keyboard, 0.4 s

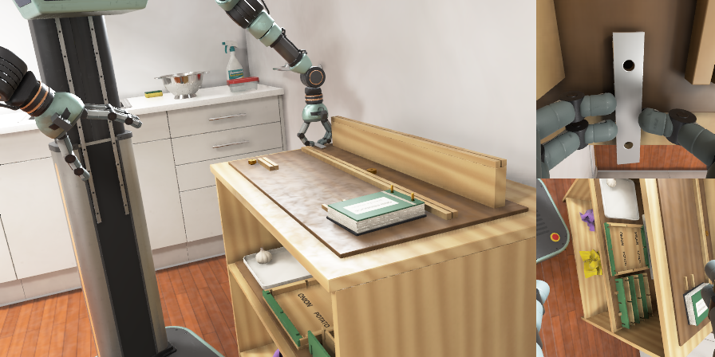R -336 180 948, 48 70 53, 76 -64 15, 126, tips 0 -75 146, 12 74 147, -12 74 147. L 132 380 1647, -1 100 0, -96 -1 -28, 15, tips 0 18 129, 12 -15 130, -12 -13 130. Base. Camera 390, -3 28 96, 100 10 0

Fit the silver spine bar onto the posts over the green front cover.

L> a12 r28 s17 e11 j2 x15 middle 0 2 0 B 0 0 0.1
